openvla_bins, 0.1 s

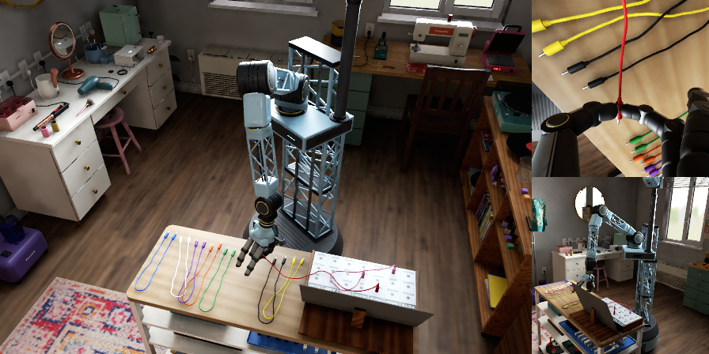R -14 329 1743, -9 83 55, -71 33 -62, 4, tips 0 -16 158, 30 112 167, 0 11 160, -30 104 172. Base. Camera 1410, 0 -77 -63

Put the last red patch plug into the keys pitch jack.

128 124 124 125 131 127 0 128 129 127 128 125 130 128 127 127 128 127 129 128 128 128
